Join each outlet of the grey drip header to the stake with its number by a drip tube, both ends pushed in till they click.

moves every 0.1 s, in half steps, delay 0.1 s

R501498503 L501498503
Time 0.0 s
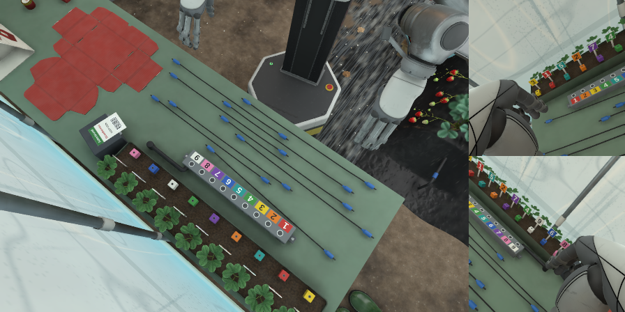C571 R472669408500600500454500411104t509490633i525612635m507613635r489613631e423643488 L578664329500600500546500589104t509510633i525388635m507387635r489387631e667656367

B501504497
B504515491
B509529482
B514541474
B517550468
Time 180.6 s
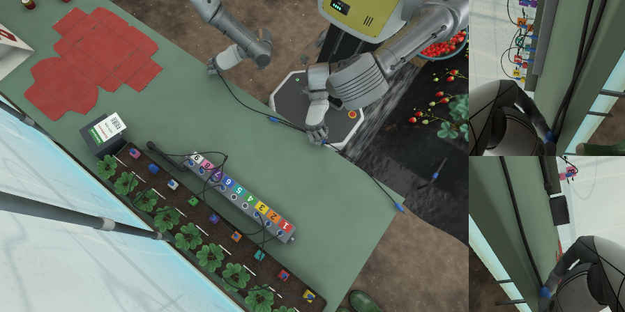C571 R470747430440571536431476432001t518540622i518566624m507548569r489546561e466650436 L572747349548570448553524581000t518460623i519435625m507453571r489455563e568646346

R501508498t501505499i501495498 L501508498
Ri501494498m500500499r500500499 Lt501493498i501507497m500500499r500499499
R501506498t500506498i501493497r500501498 L501506498t501492498i501508497m500499498r500499498
Rt500506498i501492497m500501498 Lt501491497i501509496r500499498
Rt501507498 L501504498t501490496i502510496m500499498r500499498
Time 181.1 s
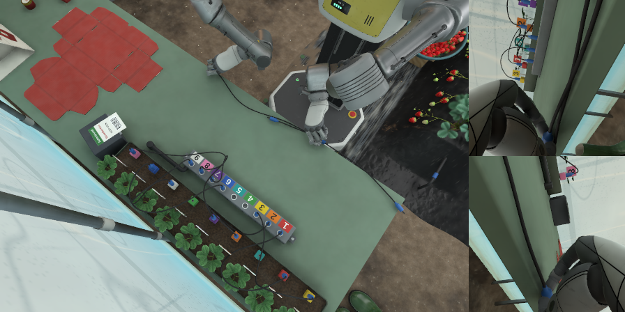C571 R470747430439571536431475432000t518541622i518566624m507548569r489546561e466650436 L572747349548570448553524581000t518460623i518435624m507452570r489454562e568646346

Rt500507498m500500498r500500499 L502498501t501490496m500500498
Rt500507498m500500499 L504492502t501490497
L504492500499494497500t501490497
L505494498497490494500t501493498i501507497
L503504499t501495498i501505498m500500501
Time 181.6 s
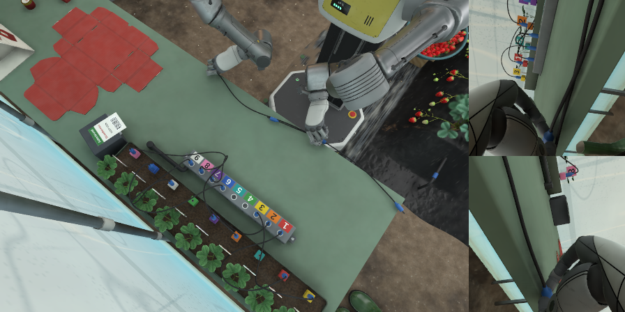C571 R470747430439571536431475432000t518541622i518566623m507549568r489546560e466650436 L573746349551569449551524583000t518460623i519435624m507452568r489453561e568646346

L499512497m500500502r500501502
L499514497m500501503
L499516497t501494498i501506498r500501502
Lt501493498m500500501
Lt501492498i501507498m500499499r500500499
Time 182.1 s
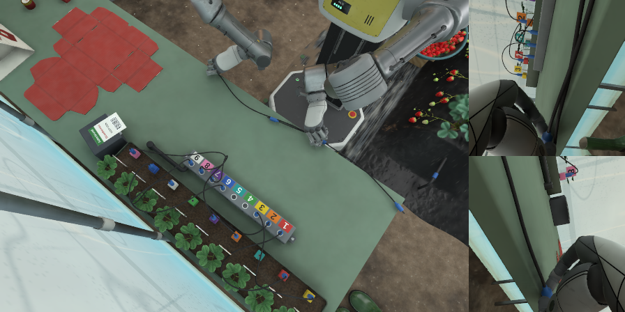C571 R470747430439571536431475432000t518541622i518566624m507549568r489546560e466650436 L572747349552568448550525583001t518460622i518435623m507453571r489455563e567648346

Lt501491498i501508498m500499498
Lt501490497i501509497r500499498
R501502498t501509497i502489496 L499512497t501487496i502512496
R501490494499500497500t502517493i504481491m500500502r500500501 L499496497502498501500t502480492i504520491r500500501
R498468486495500497500t503524488i506474485m500500501 L497474494500496504500t503472486i505526485r500500501
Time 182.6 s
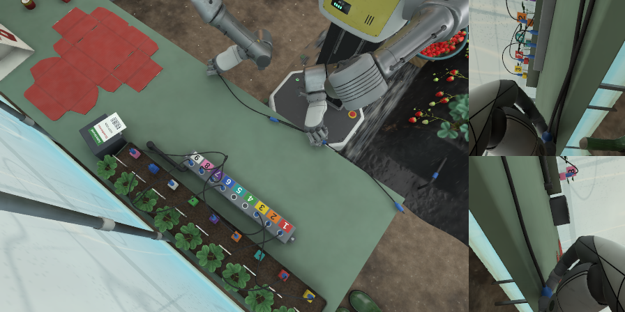C571 R470747430440572536431475432000t518541622i520566624m507549568r489546561e466649436 L572747349552569449549525583000t518460623i519436624m507452569r489454561e568647346

R491430470488502492500t502523489i503477487 L490438484499492515500t504472486i506526484r500500499
R486400457482502486500t502518492i501482491m500500498r500501499 L484406478499486524500t503477489i505522488m500500499
R485388447478502482500t501513495i501488495r500501498 L477396475498482530500t502483493i503517492m500499497r500499498e548400477
R481390441477502479500t501512495i502489495 L472400467497480532500t502483493i503516492m500499498e552404482
R479396433477502479500t501512495 L467404463499480533500t502484494i503515493m500500499e561412482
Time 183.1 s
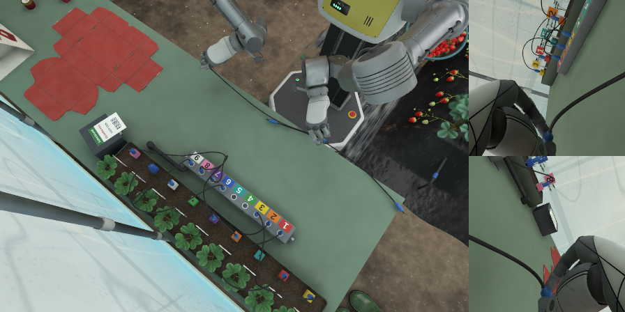C571 R466724417451583524426474438000t518541622i518565624m507549567r489547559e464622453 L566726343542578454532535588000t518460623i519436624m507451567r489453560e578626341

R476402425474502480500t501514494i502487494 L465406459499480533500t502486495i503513494e566420482
R476408420474502480500t501512495i502488495r500500501 L461410457497482532500t502486494e561432486
R475412417474502480500t502515494i503485493 L459414454497482532500t502486494m500500501e556442491
R473420412474502480500t502518492i503483491 L456418450497480532500
R474428406474502480500t502520491i504481490 L452422446499480533500t502485494i501515493
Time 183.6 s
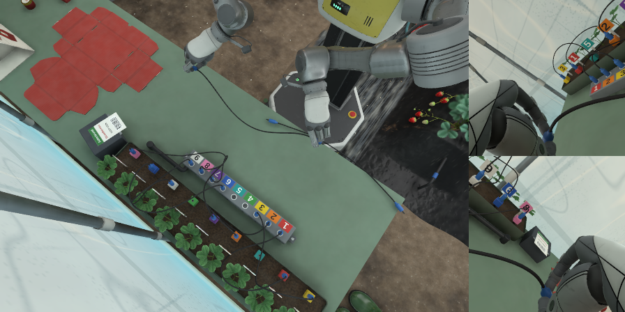C571 R459701395468594505420475445000t518541622i518565624m507549567r489547560e467608471 L554703331525588460504541591000t518459623i520435624m507451567r489453560e594607338

R473440400476502481500t503523489i505478488 L447434441499482533500t502485494
R471448395476502481500t503525487i505476486 L443440437496482534500t502482492i502518491
R471458390474502480500t503526487 L437452434496482534500t503479490i504520489e509498496
R474468390474502480500t503526487 L436460433497482532500t503477489i505522487
R475474388474502480500t503526487 L433466434497482532500t503475487i505524485
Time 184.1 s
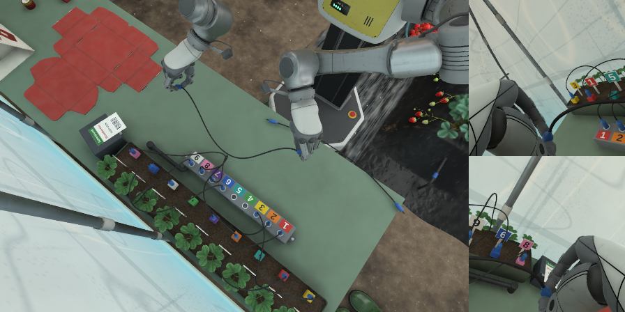C571 R452687365485598484415480452000t518541622i519565624m507549567r489547560e467610466 L536688314505592461475539589000t518459623i519436624m507451568r489453560e600604336

R477478387474502480500t503526487e500530439 L431472433499482533500t504472486i506526484
R481482384474502480500t503526486i505475485e503534434 L428478431498482535500t504472486
R485486384473502482500t503526486e504542428 L427484433496482534500t504472486
R493492384473502482500t503526487e506548422 L422494437496482534500t504473486
R500498383474502480500t503526487 L421510444496482534500t504473486
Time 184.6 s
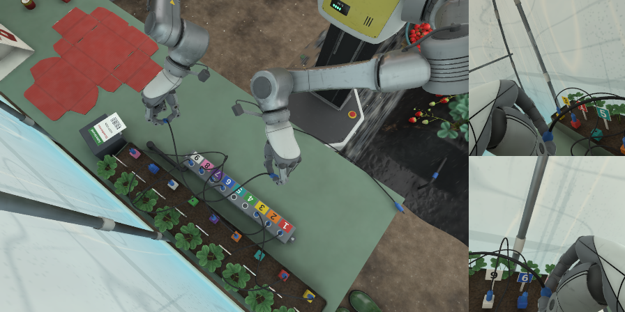C571 R447681334503593463411485457000t518541622i519565624m507549567r489547560e468618449 L515682296484590460450528582000t518459623i519436624m507451568r489453560e593612335

R511508382474502480500t503526487 L433544459496482534500t504473486e445570503
R521520385474502480500t503526487 L450576474496482534500t504473486e451580499
R533536393475502483500t503526487i505476486 L468596488497482532500t504473486e467594490
R540554406475504483500t503526487 L480604499497484532500t504473486e496658460
R542582423476504481500t503526487 L491608504497484532500t504473486
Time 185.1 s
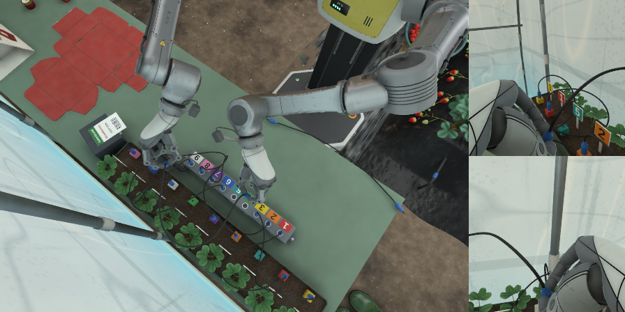C571 R452686304517580443408493461000t518541622i519565624m507549567r489547560e473633428 L501701290466582454431512571000t518459623i519436624m507451568r489453560e585637332

R537606442476502481500t503526487 L503610499499482533500t504473486
R529624465480502483500t503526487 L505612503497484528500t504473486e520722506
R521626486484502487500t503526487 L506610505497488519500t504473486e512682529
R516600499490502493500t503526487 L504584509496494512500t504473486e502614530
R511562506t503526487 L503550508t504473486e500558522
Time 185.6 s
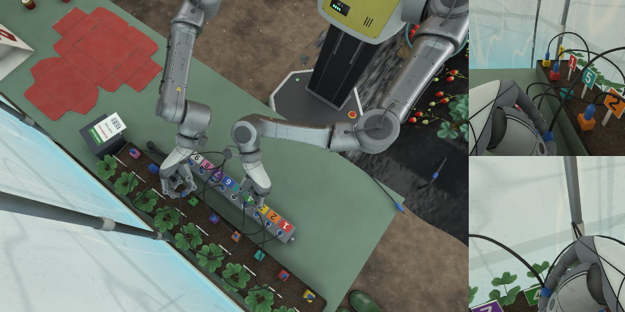C571 R457713293526567431407499463000t518541622i519565624m507549567r489547560e476653420 L501727289457574449422497562000t518459623i519436624m507451568r489453560e589684331

R511530506t503526487 L503522506t503477489i505523487
Rt503522489i504479489 Lt502482492i503518491m500500499r500500499
Rt502516493i503484493m500501499r500500499 Lt502486495i503513494
Rt502512495i502489495 Lt502486495
Rt502512495 Lt502486494r500500501
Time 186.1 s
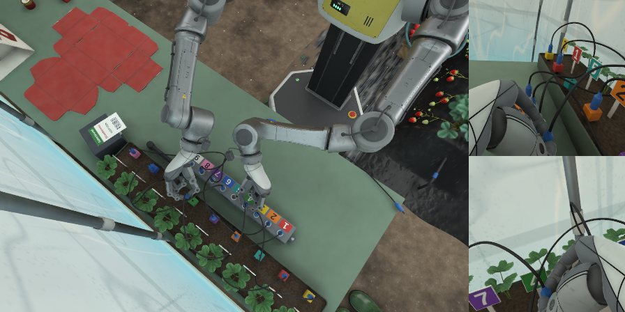C571 R458717293526567431407499464000t518541622i519565624m507549566r489547560e477655419 L501730290456573448422497562000t518459623i520435624m507451567r489453559e590687332

Rt501512495m500499501
R503498506 L501496503
R505498507 L500496504
R505498507
hold
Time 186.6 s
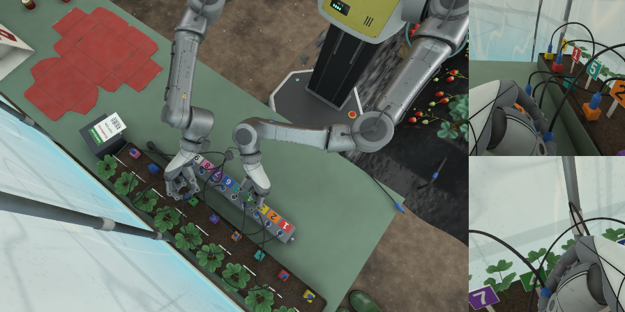C571 R458717294526567431407499464000t518541622i519565624m507548567r489547559e476654420 L501730290456573448422497562000t518459623i520435624m507451567r489453560e589686333

hold
hold
hold
hold
hold
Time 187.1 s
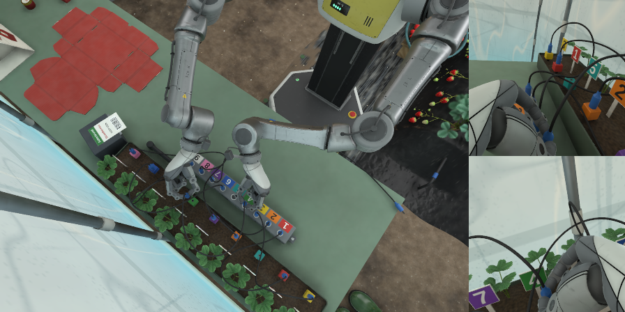C571 R458717294526567431407499464000t518541622i519565624m507548567r489547559e476654420 L501730290456573448422497562000t518459623i520435624m507451567r489453560e589686333

hold
R505510503497500496500 L504504502500500504500e503518506
R507520504495498493500 L504510500498500508500e507530508
R509518500497498494500 L503510499499500506500t503485494i501515492m500500501e503524508
R513504497t501512496i502487494r500500501 L502502501t503486494i501514493
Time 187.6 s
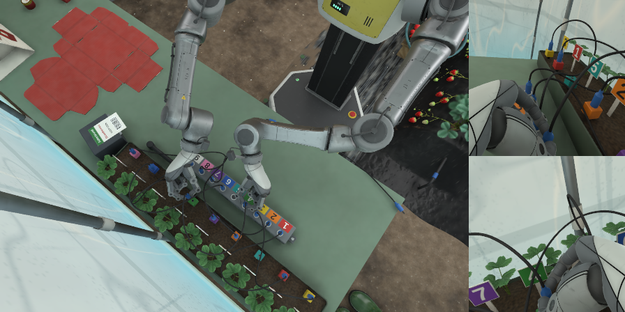C571 R459720294529565430407502463000t518541622i519565624m507548567r489547559e476658420 L501732290453572448422494562000t518459623i520435624m507451567r489453560e591690333

R515498497t501512496
R517498498t501512495
R513498497t501512495
R509498500t501512495
R506500501t501512495 L502504501
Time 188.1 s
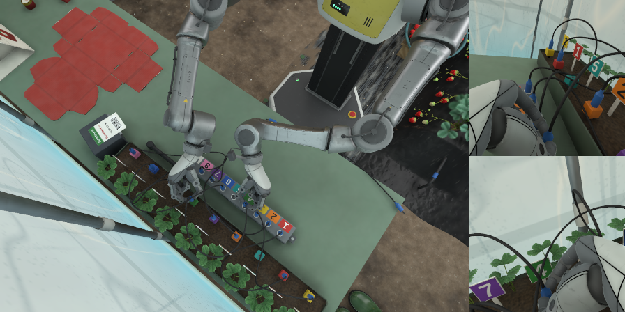C571 R461720292529565430407502463000t518541622i518565624m507548567r489547560e478658418 L501732290453572448422494562000t518460623i519435624m507451568r489453560e591691333

R505502503t501512495 L501508503e496516512
R504504505t501512495 L502508501e494522515
R504508505t501512495 L504510502e495520513
R504512505t501512495 L504510502e495518513
R504514505t501514495i503485493 L502512501t504483493i503516492e495518513
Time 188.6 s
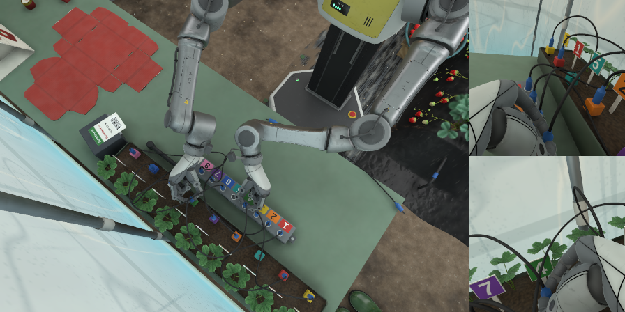C571 R461722292529565430407502463000t518541622i518565624m507548567r489547560e478659418 L501734290453571448422494562000t518460623i519436624m507451568r489453560e591695335

R503514504t501516493i503483491 L500512500t504481492i503518491e494514512
Rt502519492i504481490 Lt504478490i503521488
Rt502522490i504479488 Lt504476489i503523487
Rt503524489i505477487 Lt505473487i505525485
Rt503526487i505475485 Lt505472486i504526484
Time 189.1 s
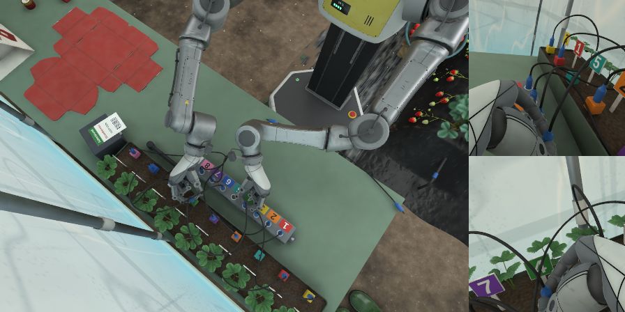C571 R461723292529565430407502463000t518541622i519564623m507548567r489547560e479661417 L501734290453571448422494562000t518459622i520436624m507451568r489453560e591696336

Rt503526487 Lt505472486
R503506504t503526487 L502508501t505472486
Rt503527487
Rt503527487
Rt503526488
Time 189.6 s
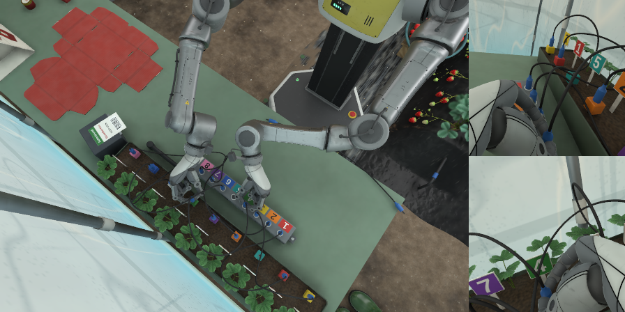C571 R461723292529565429407502463000t518541622i520564623m507548567r489547560e479660417 L501734290453571448422494562000t518459622i519436623m507451568r489453560e591696336

Rt503526488
Rt503526488
R501506503501502498500t504534481i506469478 Lt507465480i507532477
R501506503505502496500t505535480i507467476 L500508500502500496500t507464478i508533475
R499508502507500495500t505536479 Lt507463478e492510512
R499514502t505535480 L500514500t507464478i508534475
R501520503t505535480 L502518501e494520515
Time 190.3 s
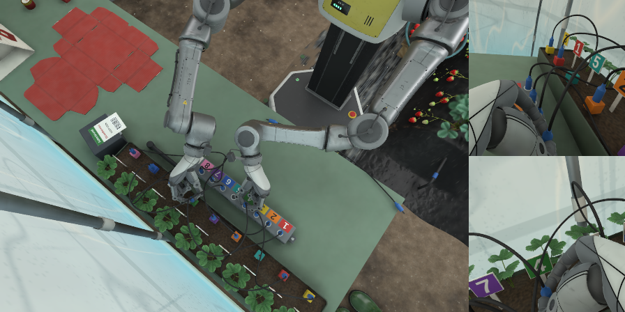C571 R461723292531566431407505463000t518541622i519564623m507548567r489547560e479662417 L501735290454572448422495562000t518458622i519435623m507451568r489453560e590698338

R503526504t505535480 L502520501e495522518
R501532503t505535480 L503524499e495522518
R500536504t505535480 L503528499t505464478e497520514
R500536504503500499500t505535480 L501530498t505464479e498518512
Rt504535480 Lt505464479e497514510
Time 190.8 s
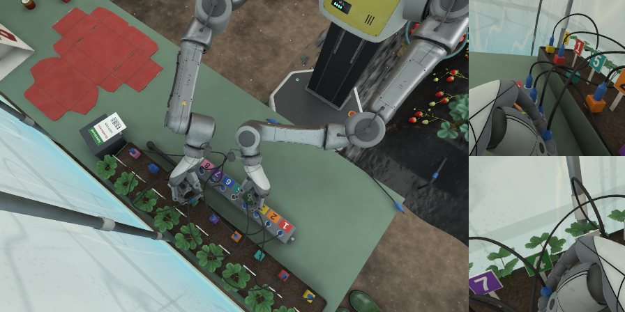C571 R461724292531565431407505463000t518542621i519565623m507548567r489547560e480664417 L500736290454571448422495562000t518458622i519434623m507451568r489453560e589701340

Rt504535480 L503526499504500497500t505464479
Rt504535480 Lt505464478
Rt504535480 Lt505465478
Rt504535480 Lt505465478
Rt504535480 Lt505464478
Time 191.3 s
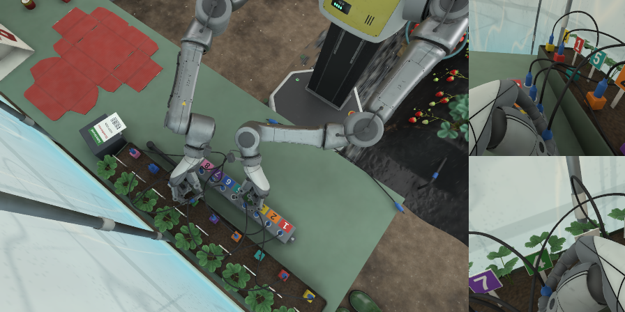C571 R461725292531565431407505463000t518542621i519565623m507548567r489547560e480664417 L500737290454572448422495562000t518458622i519434623m507451568r489453560e589702341

Rt504535480 Lt505464479
Rt504535480 Lt505464479
Rt504535480 Lt505464478
R500522504t502520491i503479489 L504514500t502479490i504522489
R502508505500500500500t500502499i500497499 L504504502500500500500t500498499i500503499e504510505
R503500506t500499500i499501500 L504500505t500501500i500499500e503514506
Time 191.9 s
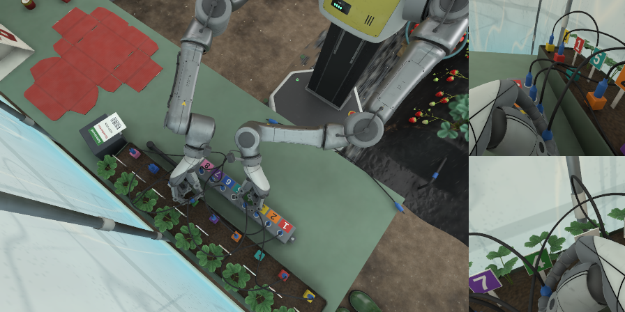C571 R461725292531565431407505464000t518540621i521564622m507548567r489547560e479664417 L501737290454572448422495562000t518459622i519435623m507451568r489453560e590702341

R505496507e500490500 L503498506e502514510
R503492515i499501500 L510492512i500499500e505516512
R505482530t500500499i500501500 L525478522500502500500t500501500i500499500e517522506
R512474551503498504500t500497500i500503500 L547462536499508493500t499504500i499496500e535536502
R526470572510494512500m500500501 L572448544498518479500t499508500m500501505r500502505e550548503
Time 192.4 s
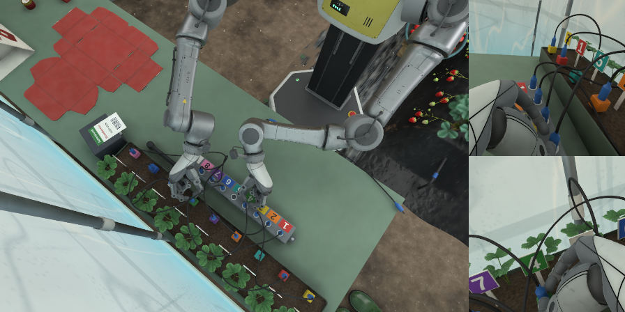C571 R461722297531566431407505463003t518539621i519568623m507548567r489547560e475655421 L505733294454573450424497564004t518461622i518431623m507451568r489453560e595709342

R539470581519488521500t499494501i499502500m500499506r500498505 L588442543497526467500i499498500m500502508e562536489
R549474579526486527500i499500501m500498508r500499505 L592444536495532461500m500502508r500501506e564532490
R555484571532484530500t499496501m500498508r500499506 L594454526497536458500i500502500m500500506r500501506e553560523
R561492565532482530500m499500506r500499505 L602468517498536456500m500500504r500501505e555570537
R564498564531482532500m499501504r500498505 L607480506496536455500m500500503r500501504e568554521
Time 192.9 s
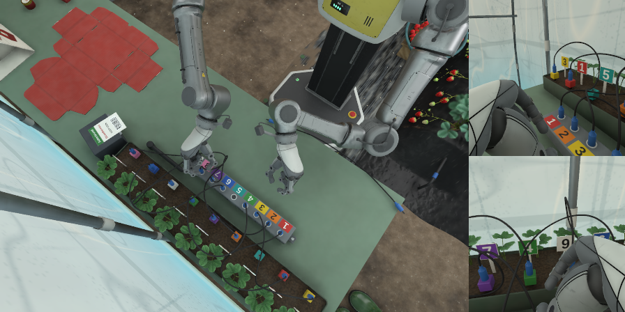C571 R473717317520584450413492452009t517532622i518570624m507546577r489545567e471636430 L530720303468586459449521584010t517468622i518430623m507453578r489456569e611723344

R564500563533482533500m500500502 L607488497494536454500r500501502e584526494
R568504560533482533500m500500502r500499502 L607496492494536454500
R569506558533482533500 L607500490496536455500
R569508558533482533500 L607504488498536456500
R570510556534484531500 L607506485498536456500e625468468
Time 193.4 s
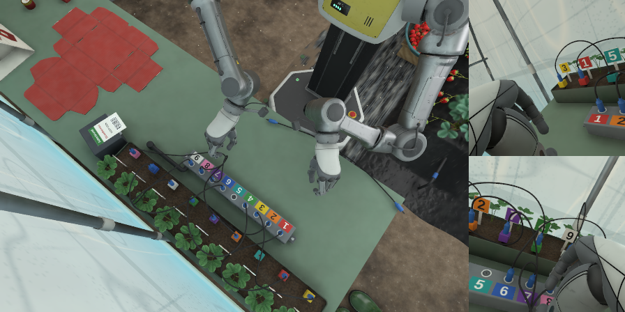C571 R489719333499597477425484435010t517532622i518570624m507546580r489543571e478623426 L560719300491592462492537593010t517468622i518431623m507453580r489457571e639725338

R570512556534484531500 L606508483498536456500e630458470
R570514556533482533500 L604510482498536456500e632450480
R570516556533482533500 L603512483498536456500e632444489
R568518555533484533500 L602514485498536456500e632434498
R565522556533484533500 L600518484498536456500e630426506
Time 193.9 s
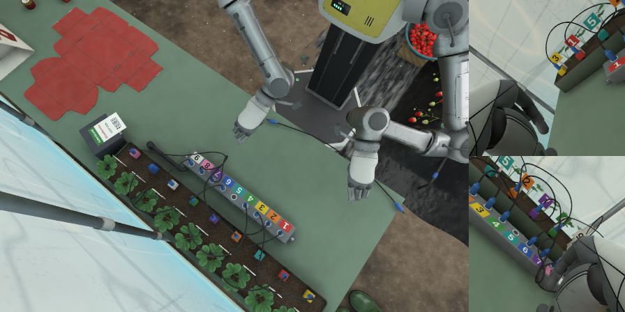C571 R506723348473596502441485421010t517532622i518570624m507546580r489543571e493616413 L588723295516589458538534586010t517468622i518431623m507453580r489457571e675711334

R565526556531482532500 L600522484498536456500e626416513
R565530556531482532500 L599526486497536458500e618408520
R562534554533484533500 L598530490497536458500e608402526
R560542554531484532500 L598538492499536459500
R557550554527484530500e566566446 L598548494499536459500
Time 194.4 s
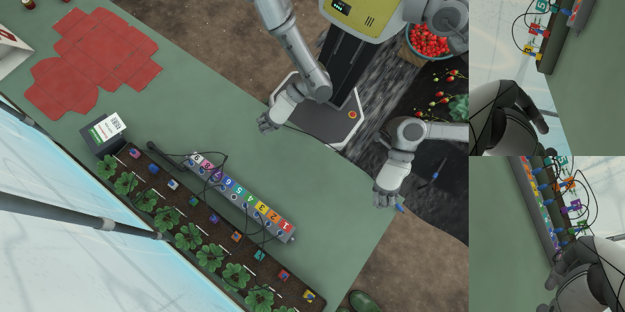C571 R521731362445581520458494410010t517532622i518570624m507547580r489543571e515620398 L616730290534578447574513566010t517468622i518431623m507453580r489457571e705686340

R547548549523488525500e546572459 L585548497498528465500
R532538534515494515500 L557536498499516479500
R517522520 L531520500500508491500
L512506502
R500502504
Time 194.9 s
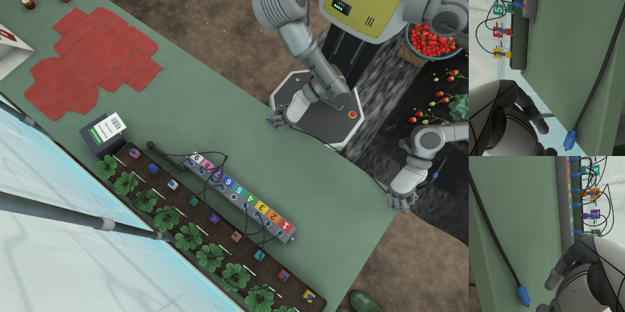C571 R529738370434571526463500407010t517532622i518570624m507547580r489543571e523631392 L630739289538571441584500554010t517468622i518431623m507453580r489457571e714674345

R499500502 L498498504
hold
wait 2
R497498501
R496498500 L496498503
hold
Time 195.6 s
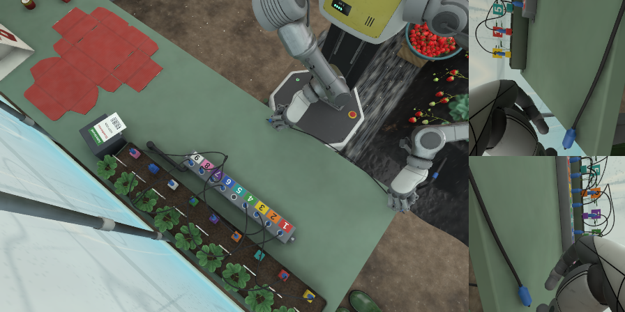C571 R528738369434571526463500407010t517532622i518570624m507547580r489543571e522631392 L630739289538571441584500554010t517468622i518431623m507453580r489457571e714674345

L499498502
hold
hold
R500506504 L501504503
R500518504500498500500 L501516503499498502500
R500526504 L501524503
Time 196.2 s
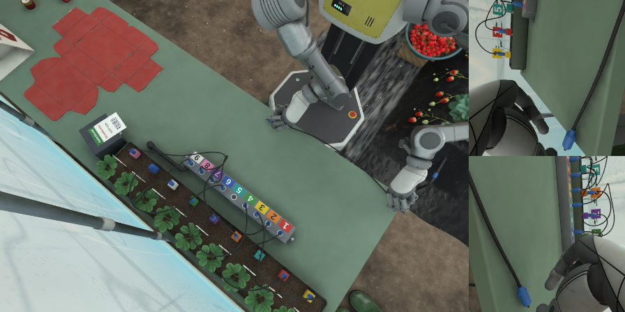C571 R528740370434571526463500407010t517532622i518570624m507547580r489543571e523632391 L630740289538571441584500554010t517468622i518431623m507453580r489457571e714676345

R500526504 L501526503
R500522504 L500522504
R499518502e488530498 L500518504
R499514502500500500500e479532501 L501512503
R498512504e481528502 L499508502
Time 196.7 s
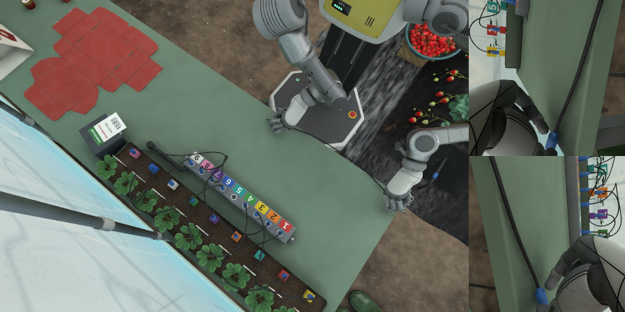C571 R528746370434571525464500407010t517532622i518570624m507547580r489543571e521639390 L630746289538571441584501555010t517468622i518431623m507453580r489457571e714681346

Re490516502 L499504502
hold
Li500499501
hold
Rt500501500
Rt501504500i501496500 Lt500497500i500503500
Rt501505500i501495500 L501500503t501495500i501504500
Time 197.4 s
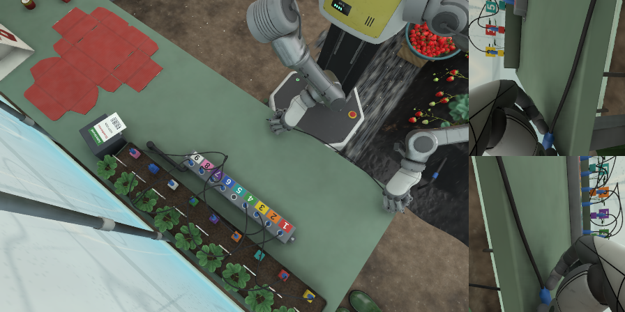C571 R528747370434571525464500407009t517532622i518570624m507547580r489543571e520641391 L630747289538571441584501555010t517468622i518431623m507453580r489457571e713682346

R501500503t501505500
Rt501505500i501495500 Lt501495500i501505500
R500502504t501505500i501494500 Lt501495500
Rt501505500 Lt501495500i501505500
Rt500502499i500498499 Lt500499500i500501500
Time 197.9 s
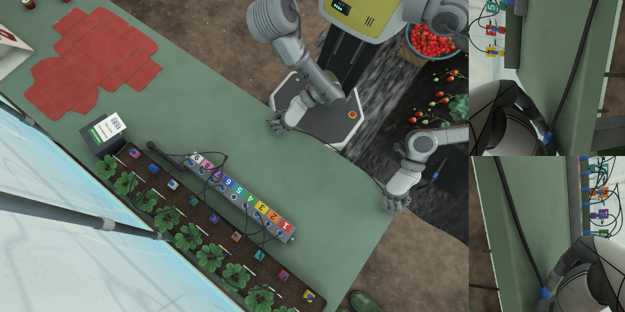C571 R528746369434571525464499407001t518539623i518567625m507547580r489543571e520640391 L629747289538571441584501555001t518461622i518434624m507453580r489457571e714682346

Rt500504498i501495497m500500499r500500499 Lt500498499i501504498r500500499
R500504504t500507497i501492496m500500496r500500497 Lt500495498i501507497m500500497r500500497
Rt501507497i502491496 Lt500493497i501509496r500500497
R503496504t500507498m500500496r500500497 L501496503t500493498m500500496r500500497
R503486504i501493497m500500497r500500497 L500484504t500493498m500500497r500500497
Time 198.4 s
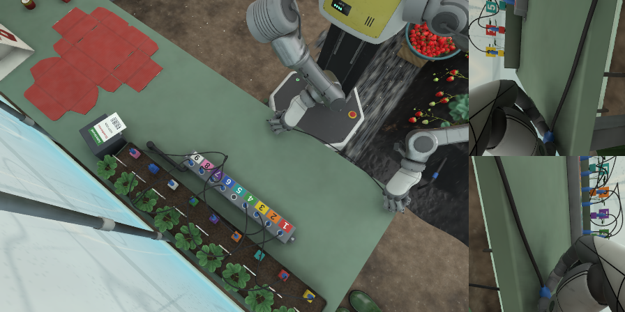C571 R528747370434571525464500407000t518540622i519565623m507547576r489543568e520640391 L630747289538571441584501555000t518460622i519435623m507453577r489457568e714682346

R504470502t500506498i500494498m500500497r500500497 L497470505t500493497m500500497r500500497
R504460502t500504499i500497499m500500497r500501497 L496458507t500495498i501505498m500500497r500499497
R504466502t500503499m500500497 L496464507t500497499i500503499m500500497r500499497
Rt500503499m500501498r500501498 Lt500497499m500499498r500499498
Rt500503499m500501500r500501499 Lt500497499r500499499
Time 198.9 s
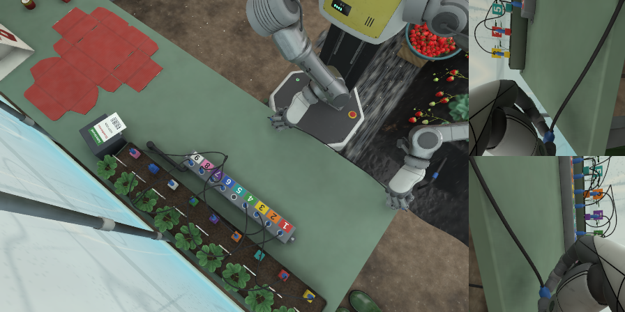C571 R529740370434571525464500407000t518540622i518566624m507547571r489544564e519634392 L629740290538571441584501555000t518461622i518435623m507453572r489456564e714677345

Rt500503499r500501500 Lt500497499r500499500
R501498503 L501498503
R497486510499504502500 L497486510498496499500
R491470518496508503500 L492472516497492501500
R479460536491516504500 L480460535493482505500e483530489
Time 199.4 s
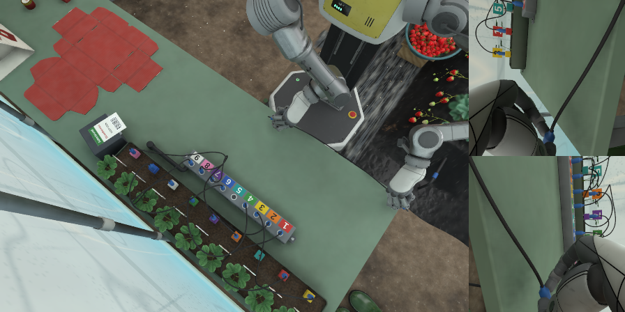C571 R529738370434570526462499407001t518540622i518566624m507548572r489545564e519632393 L629738291540571441583501556001t518461622i518435624m507452571r489455563e713677345

R464454560485526508500 L467454555487470511500e460576486
R454468575481534510500t500504499 L458468573484462514500t500496499m500500501r500500501e433622486
R450494584481538510500t500504498i501496498 L452494579484460514500t500495499i501504499m499500500r500501500
R452528579482536509500t500505498i501495498m500500499r500500499 L455526574485462512500t500495498i501505498m500500499r500500499
R458556568484532510500t500506498i501494498m500501498r500501498 L460554565487464511500t500494498i501506498m500499497r500499498e406658546
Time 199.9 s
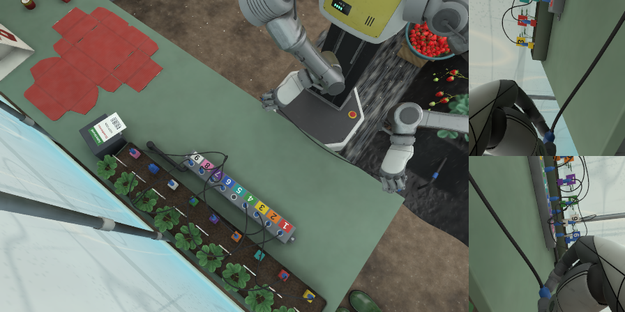C571 R519732388437571533440483422000t518540622i519566623m507548572r489545564e512634395 L620732306547570446562517576001t518460622i519435624m507452572r489455564e696707343

R473562549489522508500t500507498i501493498m500501497r500501498 L473560549492474507500t500493498i501507497r500499498e434632567
R487546529495510504500t500507497i501493497r500501498 L487546529t500493498r500499498e466584561
R494528515t500507497 L495530513t500493497i501507497m500500499e489544544
R495522504t500505498i501495498m500500499 L496522503498500499500t500495498i501505498e496526529
R496520498t500503499i501498499m500500501r500499501 L496520498t500497499i501503499m500500501r500500501e495520522
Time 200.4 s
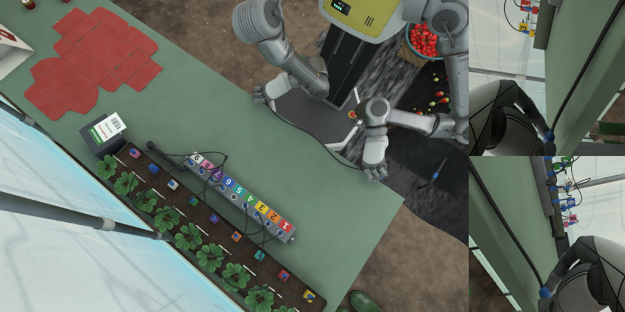C571 R513744397439570536431475432000t518540622i518565623m507549569r489547561e511647394 L616744315552569450549523584001t518460622i518435624m507451569r489453561e687728357

R496518498t500503499m500499502r500499502 L496516500t500497499m500501502r500501502e497518519
R498512499t500503499i500497499m500499503r500499502 L497512501t500497499m500501503r500501502e497516519
R498510499t500503499r500499502 L497510501t500497499r500501502e497514519
Rt500503499 Lt500496499i500504498e499510515
R497506501t500504499i501495498 Lt500495499i500505498m500500499r500500499
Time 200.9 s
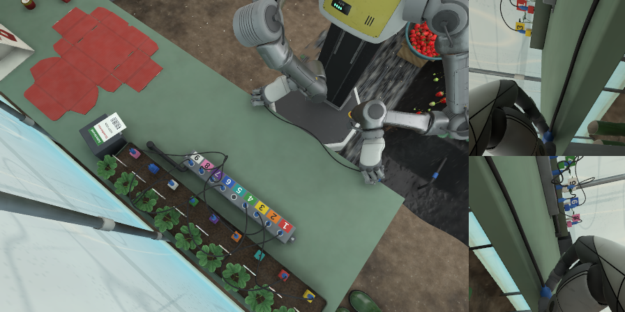C571 R513747396438570536431475432001t518540622i518566623m507548571r489545563e511649393 L615747314552569449549524584001t518461622i519434624m507452571r489455563e687732362

Rt500505499i501494498m500500499r500501499 L500506500t500495498i501506498m500499498
R499506502t500506498m500501498r500501498 Lt500494498i501507498m500499498r500499498
Rt500507498i501493498r500501498 Lt500493497i501508497m500499498
R498496499499502497500t501514495i503486494 L496496498t501486495i503515494m500501500e494508503
R497480496498502499500t502522490i505478488 L493482496502500501500t502478490i505523488e485520512
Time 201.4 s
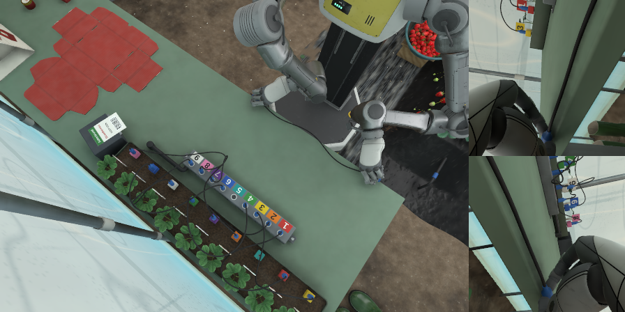C571 R513747396439570536431475432000t518541622i518566623m507549569r489546562e511649393 L615747314552569449549524583001t518460622i518435623m507451569r489454561e686732363

R491446486489506499500t502525488i505475486 L480448487504498509500t503475488i505524486m500500499e459534519
R487410473477512497500t502519491i504481490m500500499r500500499e485408519 L468408475508498520500t502479491i504518490r500500499e418548523
R481392463470516493500t501514494i503486493m500501497r500501498e509366522 L458388465511498526500t502479491e375556519
R480390456466518492500t500511495i502489495m500500498e510364532 L453388460512498529500t502476489i504521488e339548507
R479390449466518492500t500512495i502488494e490388545 L449392455513496531500t503474487i505523486e312528493
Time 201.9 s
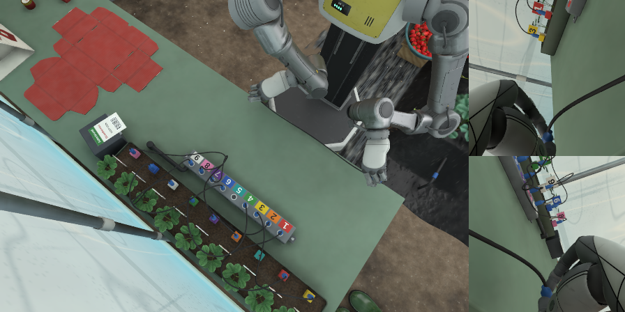C571 R509729388444578528424467444000t518541622i519565623m507549567r489547560e510623399 L607729307541580456544524586000t518460622i519436623m507452568r489454560e661744367

R475394444466518492500t501511496i502489495 L443396453513496531500t503474487e313496471
R470400440465518493500t500512496 L436400449512498529500t502474487e343464442
R473406434465518493500t500512495 L433406447512498529500t503474487e376442427
R474412428466518492500t500512495 L429412441511498531500t503474487
R471420422466518492500t501513495i502488494 L426422439513498531500t503474487
